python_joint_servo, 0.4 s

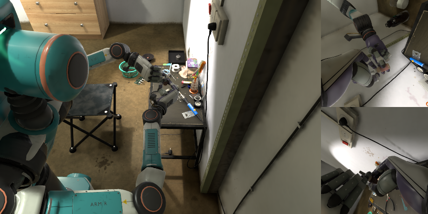R joints 84 -9 -92 83 145 25 8, 491 418 626, -26 96 6, 96 26 -7, 14, tips 14 32 121, 23 60 122, 6 62 123, -8 28 65, -16 31 56. L joints -20 42 60 132 -77 48 63, 483 423 656, 92 22 -33, -21 98 8, 0, tips 16 -39 120, 16 -69 123, 7 -35 84, -9 -31 75, -18 -31 67. Torso joints 21. Camera 486 -317 1223, -2 70 -72, 100 2 0
right.servo_j([1.458, -0.160, -1.613, 1.455, 2.524, 0.442, 0.136])
right.gripper.move(0.014)
right.move_thumb(0.014, 0.032, 0.121)
right.move_index(0.023, 0.060, 0.122)
right.move_middle(0.006, 0.062, 0.123)
right.move_ring(-0.008, 0.028, 0.065)
right.move_little(-0.016, 0.031, 0.056)
left.servo_j([-0.353, 0.741, 1.047, 2.306, -1.337, 0.830, 1.104])
left.gripper.move(0.000)
left.move_thumb(0.016, -0.039, 0.120)
left.move_index(0.016, -0.069, 0.123)
left.move_middle(0.007, -0.035, 0.084)
left.move_ring(-0.009, -0.031, 0.075)
left.move_little(-0.018, -0.031, 0.067)
torso.move(0.021)

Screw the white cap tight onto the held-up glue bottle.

right.servo_j([1.459, -0.161, -1.614, 1.454, 2.526, 0.443, 0.135])
right.gripper.move(0.000)
right.move_thumb(0.017, 0.048, 0.116)
right.move_index(0.022, 0.052, 0.120)
right.move_middle(0.005, 0.053, 0.119)
right.move_ring(-0.008, 0.029, 0.063)
right.move_little(-0.016, 0.031, 0.057)
left.servo_j([-0.352, 0.745, 1.044, 2.307, -1.340, 0.826, 1.109])
left.move_thumb(0.020, -0.070, 0.102)
left.move_index(0.021, -0.036, 0.111)
left.move_middle(0.007, -0.033, 0.077)
left.move_ring(-0.009, -0.029, 0.070)
left.move_little(-0.016, -0.030, 0.061)
